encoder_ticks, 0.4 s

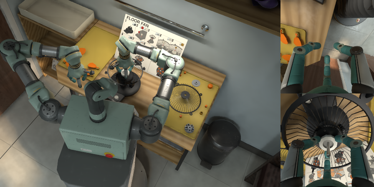R joints 92 15 -87 96 -128 115 -155, 482 -15 907, 2 -2 -100, 95 31 1, 44, tips 0 -29 146, 27 15 146, -27 15 146. L joints 110 53 -107 135 -112 97 -103, 357 226 910, 0 0 -100, -89 -45 0, 41, tips 0 28 147, 25 -14 146, -24 -14 146. Torso joints 292. Base. Camera -461 -213 2167, 54 6 -84, 18 -98 5
3092,2216,1057,3141,592,3361,280,44,0,-29,146,27,15,146,-27,15,146,3294,2648,827,3581,770,3148,876,41,0,28,147,25,-14,146,-24,-14,146,292,0,0,2048

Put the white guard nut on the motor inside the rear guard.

3084,2220,1064,3132,603,3355,272,29,0,-20,144,16,9,143,-17,9,143,3294,2648,827,3581,770,3148,876,40,0,28,147,25,-14,146,-24,-14,146,292,0,0,2048
